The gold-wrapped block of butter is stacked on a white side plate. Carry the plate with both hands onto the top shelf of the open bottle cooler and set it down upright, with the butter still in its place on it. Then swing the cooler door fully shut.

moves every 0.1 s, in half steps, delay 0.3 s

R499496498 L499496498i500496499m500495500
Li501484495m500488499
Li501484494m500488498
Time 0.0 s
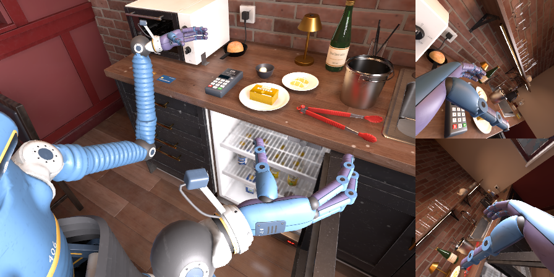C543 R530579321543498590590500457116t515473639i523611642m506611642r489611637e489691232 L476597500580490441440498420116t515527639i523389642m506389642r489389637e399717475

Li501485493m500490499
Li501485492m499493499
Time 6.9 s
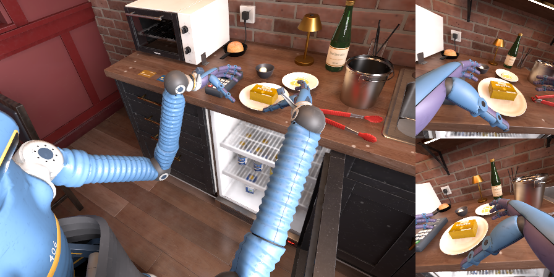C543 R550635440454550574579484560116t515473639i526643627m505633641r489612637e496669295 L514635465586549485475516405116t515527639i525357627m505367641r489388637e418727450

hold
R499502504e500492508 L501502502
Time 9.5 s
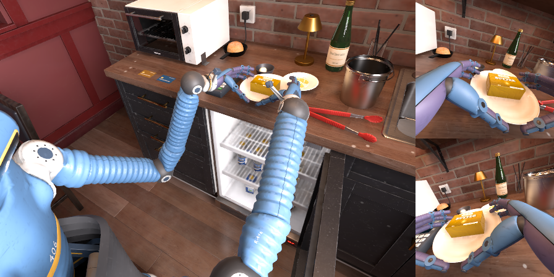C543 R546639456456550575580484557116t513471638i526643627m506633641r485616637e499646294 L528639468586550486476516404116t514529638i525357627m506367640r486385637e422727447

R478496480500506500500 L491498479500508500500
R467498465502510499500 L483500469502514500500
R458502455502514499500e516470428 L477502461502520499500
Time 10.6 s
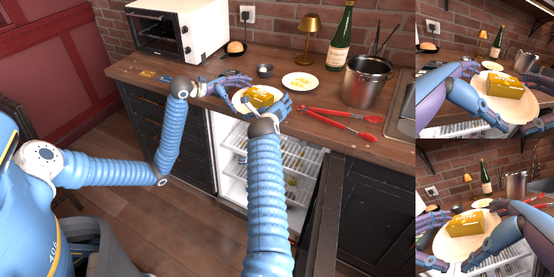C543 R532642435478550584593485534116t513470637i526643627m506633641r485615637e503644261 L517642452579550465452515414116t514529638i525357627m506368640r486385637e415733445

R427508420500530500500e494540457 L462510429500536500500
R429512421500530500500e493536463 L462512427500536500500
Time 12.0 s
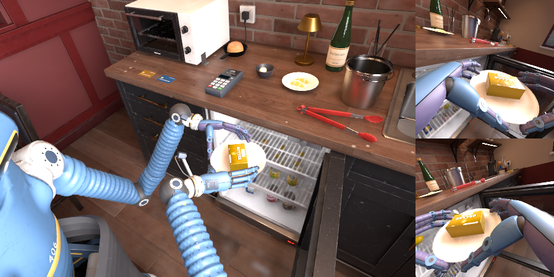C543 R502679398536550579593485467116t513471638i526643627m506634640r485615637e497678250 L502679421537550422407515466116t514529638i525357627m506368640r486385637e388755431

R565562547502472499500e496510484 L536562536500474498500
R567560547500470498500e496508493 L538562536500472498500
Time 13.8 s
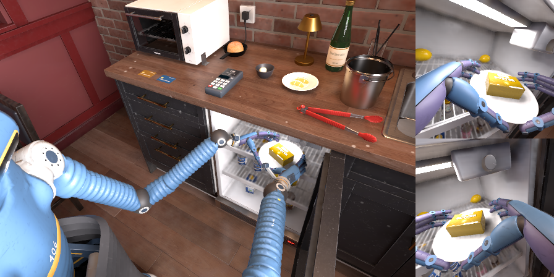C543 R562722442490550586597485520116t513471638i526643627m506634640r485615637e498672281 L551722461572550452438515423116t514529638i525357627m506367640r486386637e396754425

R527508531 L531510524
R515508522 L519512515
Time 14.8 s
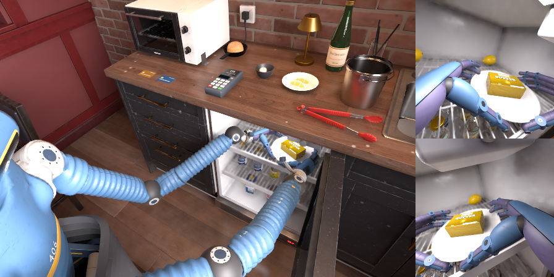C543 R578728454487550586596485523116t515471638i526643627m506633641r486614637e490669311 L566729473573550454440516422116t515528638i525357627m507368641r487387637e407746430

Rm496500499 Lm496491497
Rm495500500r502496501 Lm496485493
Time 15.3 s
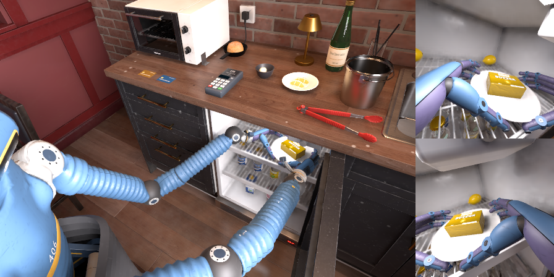C543 R578728454487550586596485523116t516471638i526643627m506632640r487613637e490669311 L566729473573550454440516422116t516527639i525357627m505363639r487387637e406746431

Lm503500501
Rt497501500m495504499r503497500 Lm502503503
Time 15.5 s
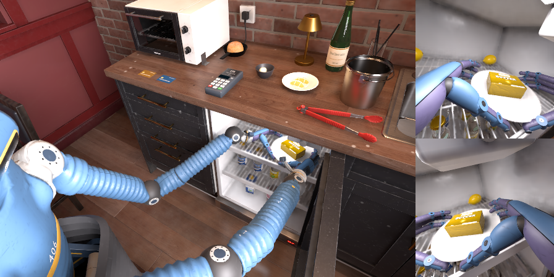C543 R578728454487550586596485523116t516470638i526643627m506632640r486613637e490669311 L565729473573550454440515421116t516528639i525357627m503352633r489388638e407747430

Rm496504499 Lr501502501
Rt498501500m496505498r504498500
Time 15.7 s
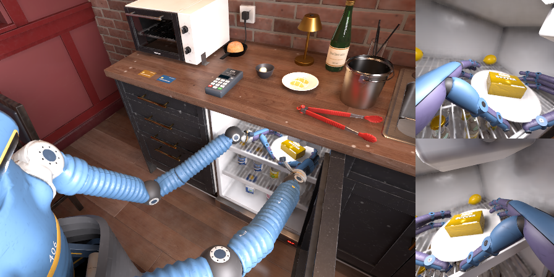C543 R578728454487550586596485524116t515471638i526643627m505632641r486613638e490669311 L565729473573550454440515421116t516528639i525357627m505348632r489388638e407747430

hold
Rm497504497
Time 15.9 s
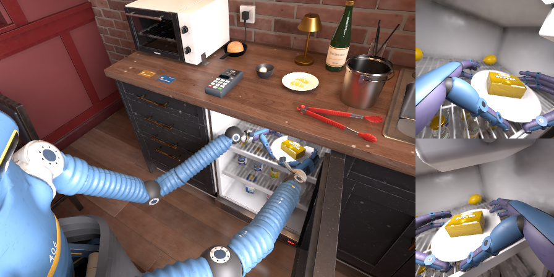C543 R578728454487550586596485524116t515470637i526643627m505633641r486613637e490669311 L565729473573550454440515421116t516528639i525357627m506350634r489388638e407747430

hold
Rm497503497
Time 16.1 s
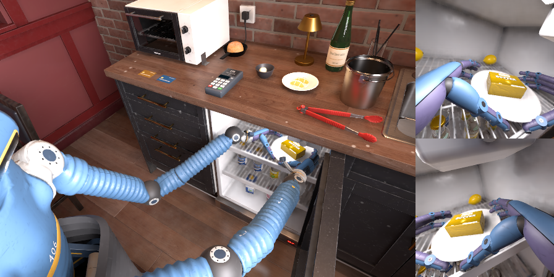C543 R578728454487550586596485524116t515471637i526643627m506633641r486614637e490669311 L565729473573550454440515421116t516528639i525357627m506350634r489388638e407747430

R496498499m498512495r503497501
Rt497500500m497514493
Rm496515492 Lr501502500
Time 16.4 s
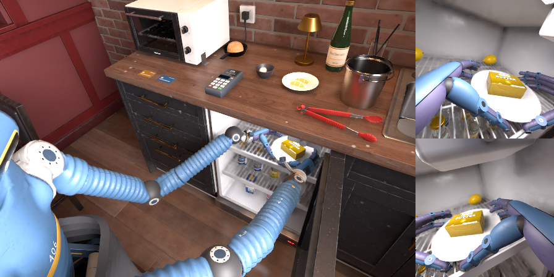C543 R578728454487550586596485524116t516471637i526643627m506634639r486614637e490669311 L565729473573550454440515421116t516528639i525357627m506350634r489388638e407747430

Rm498509495
Rm501502501
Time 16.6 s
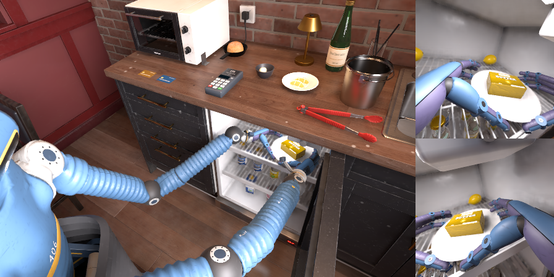C543 R578729454487550586596485523116t516471637i526643627m505644635r487614637e490669311 L566729473573550454440515421116t516528638i525357627m506350634r489387638e407747430

Rm503499503
Rm502497503
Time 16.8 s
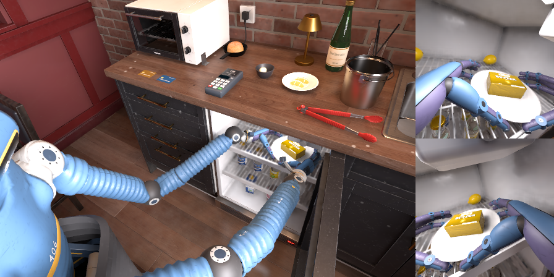C543 R578729454487550586596485523116t516470637i526643627m502651631r487614637e490669311 L566729473573550454440515421116t516528638i525357627m506350634r488387638e407747430

Rt497502501m501498502
hold
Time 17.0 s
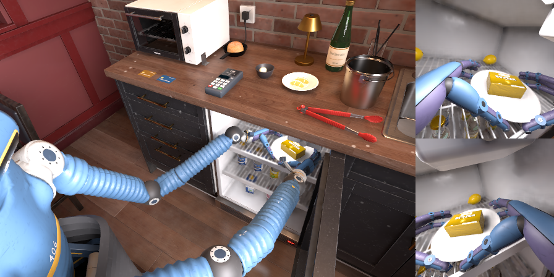C543 R578729454487550586596485523116t515470637i526643627m504651633r487614637e490669311 L566729473573550454440515421116t516528638i525357627m506350634r488387638e407747430

hold
hold
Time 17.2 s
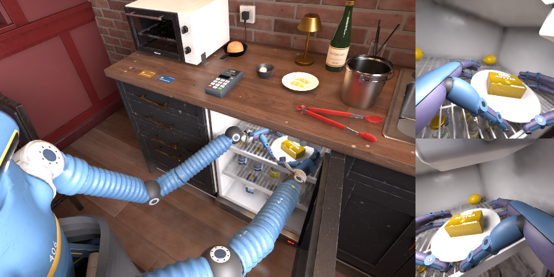C543 R578729454487550586596485523116t515470637i526643627m505649634r487614637e490669311 L566729473573550454440515421116t516528638i525357627m506350634r488387638e407747430

R497496497 L498492500
R499494494501502496500 L495492503502498499500t499501500
R503494486500504498500 L488490505502492499500t499500500
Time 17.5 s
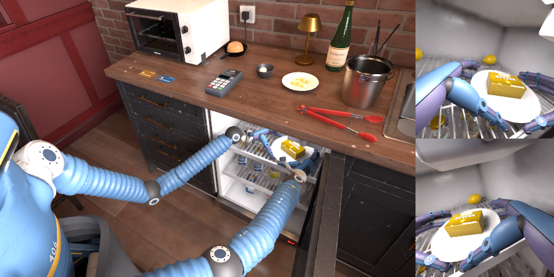C543 R578729454487550586596485523116t515470637i526643627m505649635r487614637e490669311 L566729473573550454440515421116t515528638i525357627m506350634r488387638e407747430

R503494478500506498500r501499500 L480490505500486500500
R499490469501508496500r501500500 L470492497500478500500t500499500r500502500e487524462
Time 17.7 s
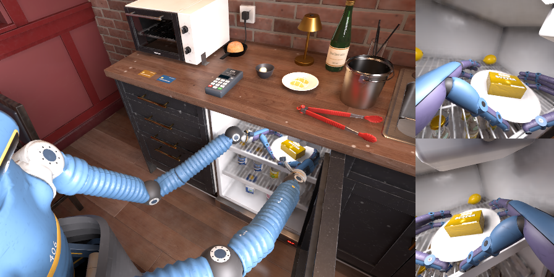C543 R578729454487550586596485523116t516470637i526643627m505649635r487613637e490669310 L565729473573550454440515421116t515528638i525357627m506350634r488388638e407747430

R492492465500508498500t500502501r501498500 L463492485502472500500e477530453
R483488461500508500500 L458486469502468500500e470534445
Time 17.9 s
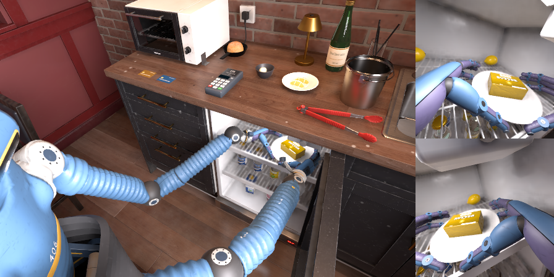C543 R579728452489550586597485521116t515471638i526643627m505649635r488612638e491669307 L564728475575550457443516419116t514528638i525357627m506350634r489389638e406748427

R473478460m500501500 L453480456500468500500m499500500e468532445
R463478452502496500500 L447478440500472500500e456530460
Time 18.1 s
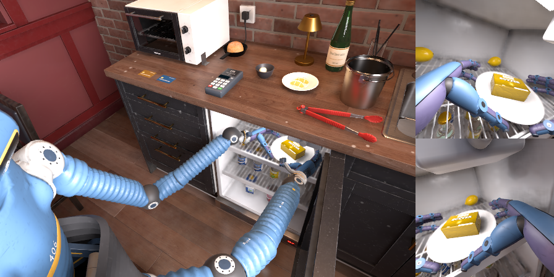C543 R579728449492550586597484518116t513472638i526643627m505649635r489612638e493672300 L561728474579550464451515414116t514528638i525357627m506350634r489390638e403752422

R457474448502490500500 L445472431500476500500e448524485
R458472446500488500500 L449470430500484500500e447518505
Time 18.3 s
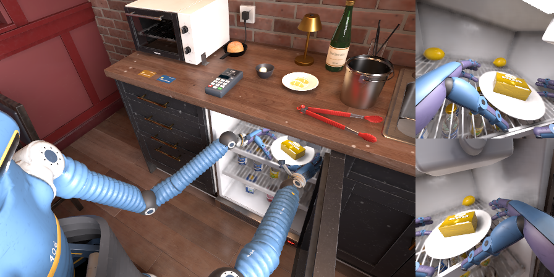C543 R578727446494550586598484516116t513473639i526643627m505649635r489610638e494673296 L558727473582550471459516410116t514528638i525357627m506350634r489391638e402753419

R461476451500488500500 L456474436500490500500e454512520
R472482464500490500500 L468482453500494500500e466506520
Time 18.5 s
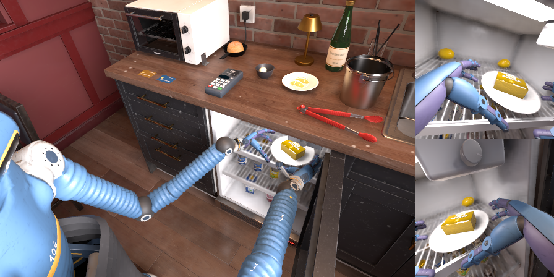C543 R573724440493550586597484517116t514473639i526643627m505650635r489610638e497673283 L551724465585550482471516406116t514527638i525357627m505350634r489391638e394758414

R483486477500492500500 L479488470500496500500e480502516
L489492485e491500510
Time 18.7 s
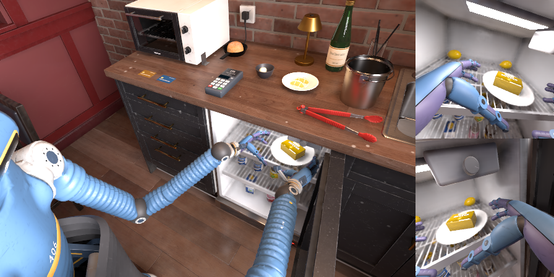C543 R569721434490550586597484521116t514473639i526643627m505650635r489610638e499671275 L545721459586550487476516404116t514527638i525357627m505350634r489391638e389759416

Le497500505
hold
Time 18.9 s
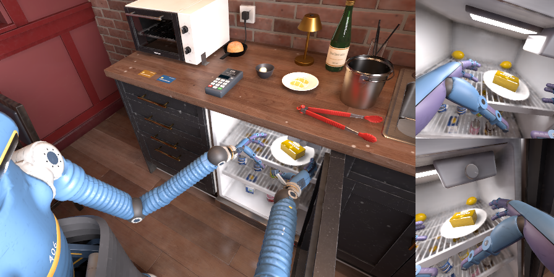C543 R566720432488550586596484523116t514473639i526643627m505650635r489610638e499670273 L543720455586550489478516404116t514527638i525357627m505350634r489391638e387760417

hold
R497496497 L499496498
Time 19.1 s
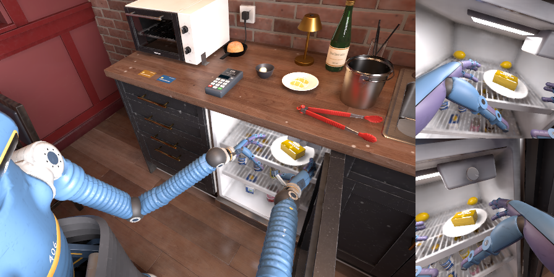C543 R566720430487550585596484525116t514473639i526643627m505650635r489610638e500669271 L542720453586550489479516404116t514527638i525357627m505350634r489391638e386760418

hold
R495492495502500500500 L493496496
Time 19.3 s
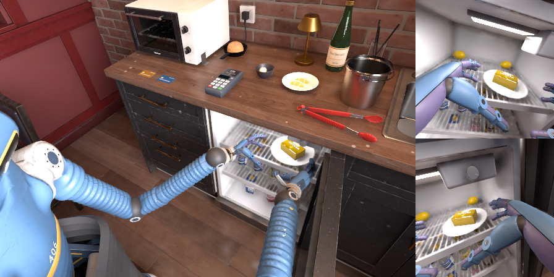C543 R566720431486550585596484525116t514473639i526643627m505650635r489610638e500669271 L542720453586550489479516404116t514527638i525357627m505350634r489391638e386760418

R488486491502500499500 L483494492501504502500
R472474481505502497500 L462492487501508504500
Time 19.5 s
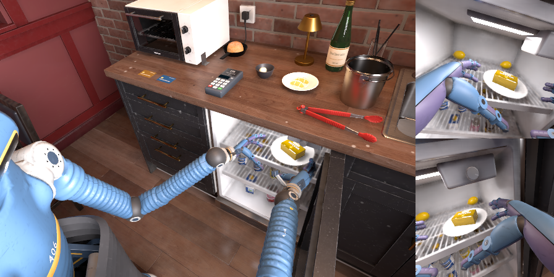C543 R565720430486550585596484525116t514473639i526643627m505650635r489610638e500669271 L542720453586550489479516404116t514527638i525357627m505350634r489391638e386760418

R454460470510504494500e491548444 L439488481501512506500e446504536
R440448458513504491500 L416488473502516509500e424502547
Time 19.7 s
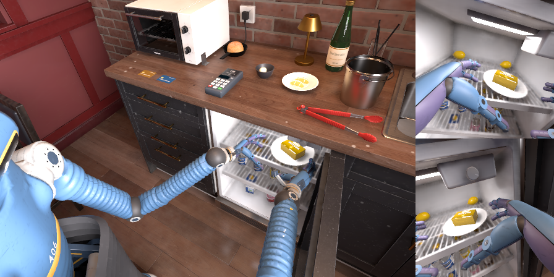C543 R565719430486550586596484525116t514473639i526643627m505650635r489610638e500670269 L541720453586550489478515404116t514527638i525357627m505350634r489391638e385760418

R430438452515504489500 L402486470504520509500e412498557
R424432448517504490500m500500499 L395486466503522511500e405492559
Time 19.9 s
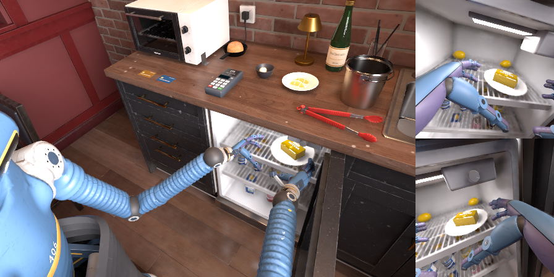C543 R563717429487549586596483524116t514473639i526643627m505650635r489610638e499671267 L538719452585552487476516404116t514527638i525357627m505350634r489391638e383760419

R423432446517506488500 L393488465503524511500e403488560
R425430446516506485500 L393486465503524511500e403482558
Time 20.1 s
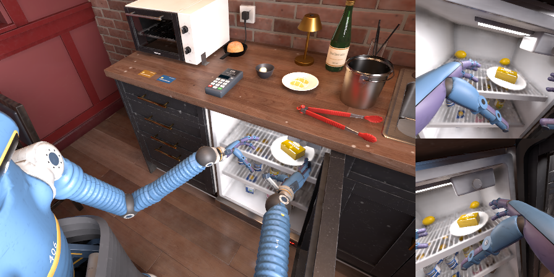C543 R555710424491545589595477521116t514473639i526643627m505650635r489610638e497680254 L526718448582555482468515406116t514527638i525357627m505350634r489391638e370761427

R424434448515506487500 L394488463503522513500e404476557
R430430448515504489500 L399482467503522511500e412470557
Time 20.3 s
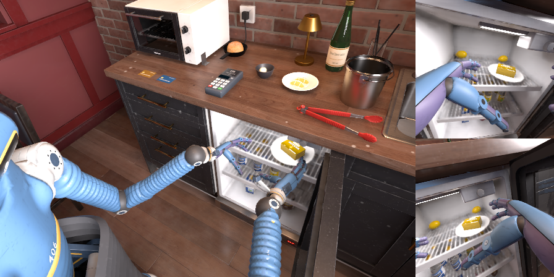C543 R547703418495540592595472517116t514473639i526643627m505649634r489610638e493688246 L515718445578558476460515409116t514527638i525357627m505350634r489391638e359760433

R442430442511502490500 L408476471504522509500e422466557
R466432436504496493500 L424466481502520507500e441464557
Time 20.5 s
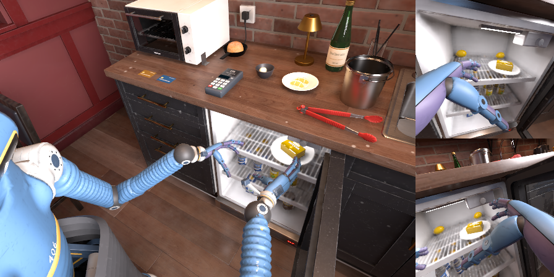C543 R539696413500535594593466513116t514473639i526643627m505650634r489610638e490694239 L503717441573562471453515413116t514527638i525357627m505350634r489391638e349757439

R493428428497490495500 L442450492503518505500e463460559
R513428421492486500500 L456440502501516502500e479460559
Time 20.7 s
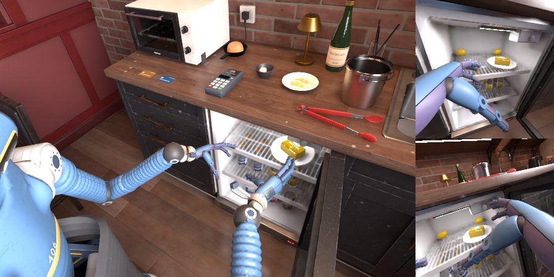C543 R532689407503531595592462510116t514473639i526643627m505650634r489610638e488696233 L492715437568565466446514417116t514527638i525357627m505350634r489391638e340754445

R528430420487484501500e518366418 L466436506500514502500e492460558
R531434423485484502500e512358427 L471438509500512502500e497464553
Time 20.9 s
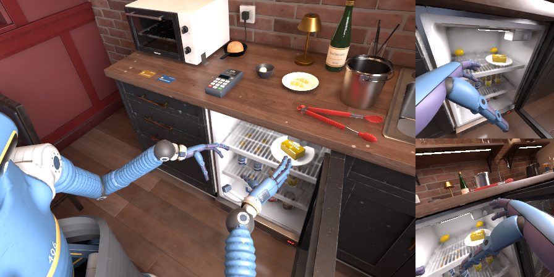C543 R529682400502531595591460511116t514473639i526643627m505650634r489610638e489688225 L485712435564567462440514421116t514527638i525357627m505350634r489391638e335750451

R530438429485486501500e507354438 L475440508500510500500e501466546
R528442435487486501500 L477444509500508500500
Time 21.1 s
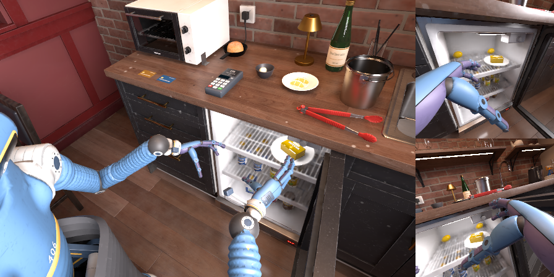C543 R531675392497534594590461517116t514473639i526643627m505650634r489610638e490675216 L481705436562567459436514425116t514527638i525357627m505350634r489391638e334746457

R527446439487486501500 L480448507500508500500
R527448439488488499500 L480450505500510500500
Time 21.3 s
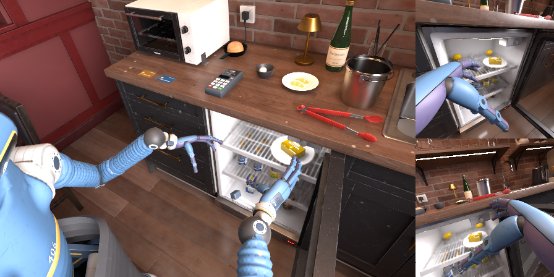C543 R534668384492539592589462524116t514473639i526643627m505650634r489610638e491660209 L478699437560567457432513427116t514527638i525357627m505350634r489391638e334742462

R527452439490490500500 L480450507500510500500
R534458430490488500500 L478448507500508500500
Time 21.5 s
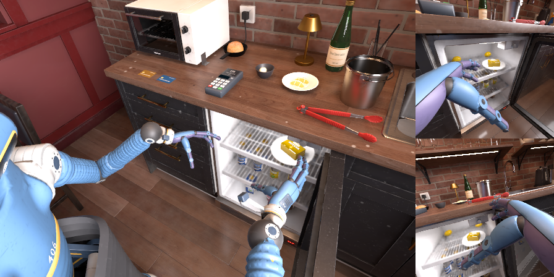C543 R537663378487543589588464530116t514473639i526643627m505650634r489610638e490644204 L475694438559567455431513429116t514527638i525357627m505350634r489391638e334739466

R543462416490486498500 L478444507500510500500
R553470404495486497500 L475442508500510500500
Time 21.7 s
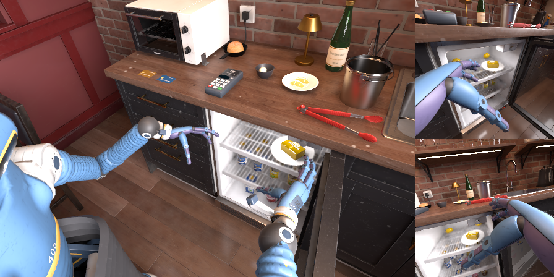C543 R540658371484546587587465535116t514473639i526643627m505650634r489610638e488631200 L473689438557567453428513432116t514527638i525357627m505350634r489391638e334736469

R555482400497488497500e471428483 L477442509500510500500
R558490399499488498500e479460485 L478444507500510500500
